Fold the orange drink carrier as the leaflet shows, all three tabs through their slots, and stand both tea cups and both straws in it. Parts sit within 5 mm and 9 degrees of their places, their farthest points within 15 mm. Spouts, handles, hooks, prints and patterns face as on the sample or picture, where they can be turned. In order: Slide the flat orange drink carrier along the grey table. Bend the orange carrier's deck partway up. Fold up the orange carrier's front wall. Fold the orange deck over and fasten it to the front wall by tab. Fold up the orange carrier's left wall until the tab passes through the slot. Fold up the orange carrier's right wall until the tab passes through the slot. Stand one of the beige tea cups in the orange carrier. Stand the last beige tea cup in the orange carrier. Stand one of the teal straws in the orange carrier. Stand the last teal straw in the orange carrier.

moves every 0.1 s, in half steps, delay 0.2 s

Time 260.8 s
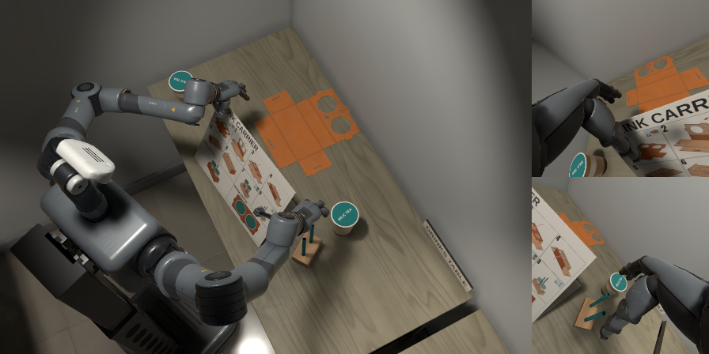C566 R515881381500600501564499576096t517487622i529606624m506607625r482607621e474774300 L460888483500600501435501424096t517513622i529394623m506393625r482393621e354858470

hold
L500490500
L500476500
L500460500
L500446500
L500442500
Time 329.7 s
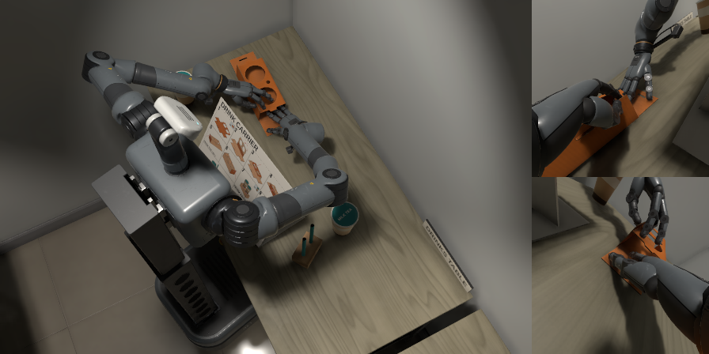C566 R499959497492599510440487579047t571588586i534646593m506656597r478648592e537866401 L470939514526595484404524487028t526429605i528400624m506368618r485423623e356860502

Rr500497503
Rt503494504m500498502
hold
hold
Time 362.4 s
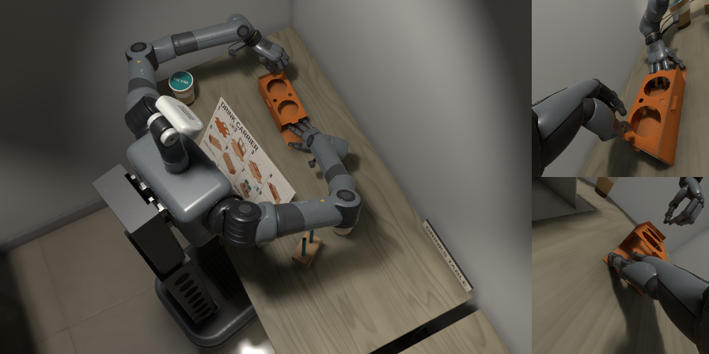C566 R519959483493599508442490581048t572586586i534646593m506657597r478648593e544866385 L494922543518598491409520536006t517468624i524443621m506449606r487451599e388868516

L512512476494532492500i500497502m500498504r500499504
Rt495503500 L512512476494530492500i500498501m500498504r500498504
L512516476494530492500m500498504r500498504
L511518478494530492500m500498504r500498504
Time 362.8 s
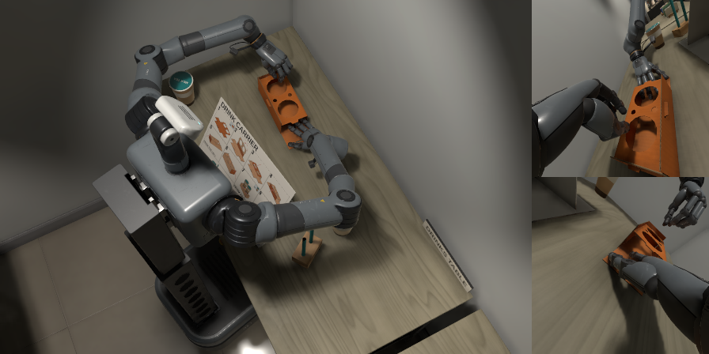C566 R519959483493599508442489581048t572587586i534646593m506657597r478648593e544866385 L496924536521596482422527556009t517469624i525439624m506447611r487450605e395872516

Rt494503500 L510518482494526492500m500498504r500498503
L507516485495522493500m500498503r500498503
Rt494504500 L505512491498516496500m500497503r500498503
L504510495498510499500m500497503r500498503
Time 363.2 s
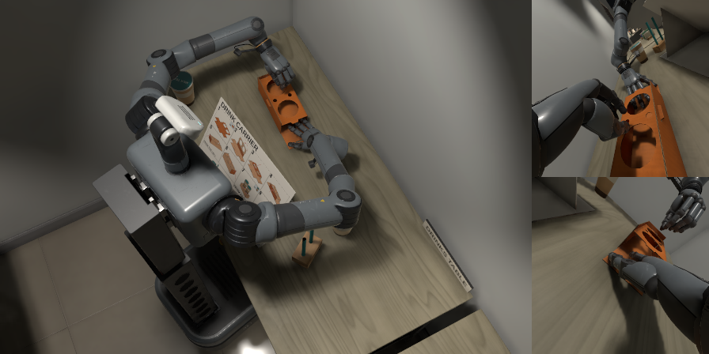C566 R519959483493599508442489581048t572587586i534646593m506657597r478648593e544866385 L498927531522594473438535570011t517469624i525438624m506444616r487447610e404876515

L503506500498506499500m500497503r500498503
L502504501m500498503r500497503
Lm500498503r500497503
Lm500498503r500497503
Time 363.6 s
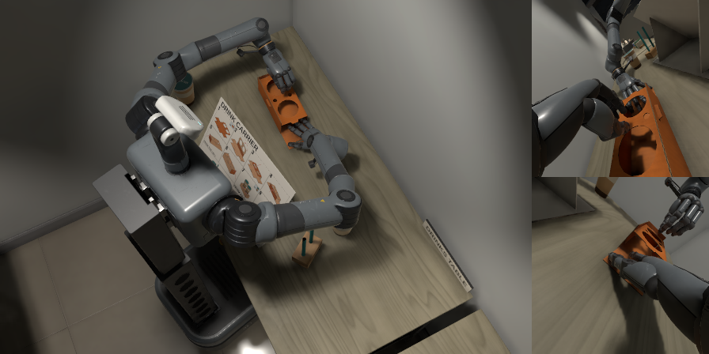C566 R519959483493599508442489581048t571587586i534646593m506657597r478648593e544866385 L499928529522593470445537575013t517469624i525438624m506441620r487445613e408877514

Lm500498502r500497503
Rt495503499 Lr500497503
L500510503r500497503
L500522500r500497502
Rt494503500 L500532500
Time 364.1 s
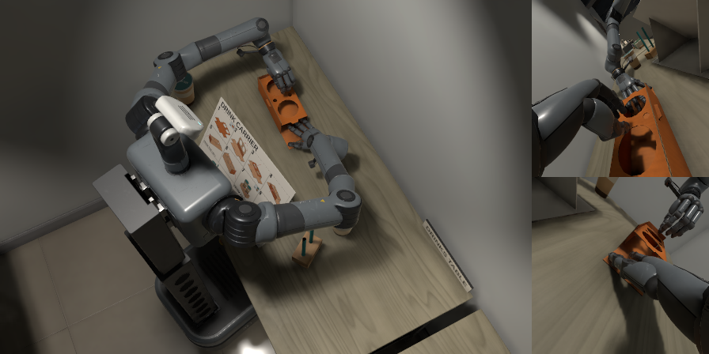C566 R519959483493599508442489581048t571587586i534646593m506657597r478648593e544866385 L499929529522593470446537575015t517469624i525438624m506438624r486440619e408878514

Rt494503500m500496505 L500532500
L500530500
L501526498
R502510501 L501518498
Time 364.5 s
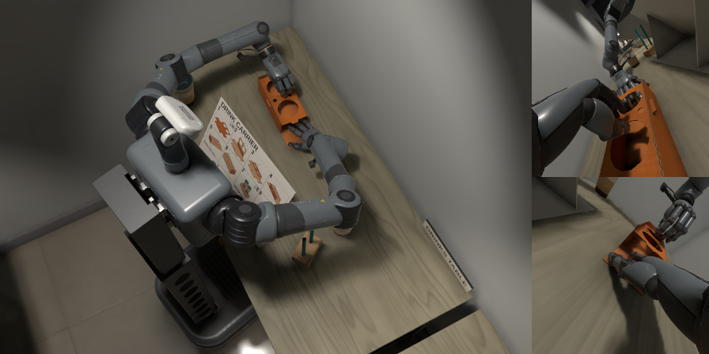C566 R519959483493599508442489580048t571587586i534646593m506657597r478648593e544866385 L499934529522593470446538575015t517469624i525438624m506438624r486437621e409880513

R500498503t494504500e503474515 Li500499501m500499502
R500490503e505466512 Lm500498503
R501484498t501500500
R506482490t504497500
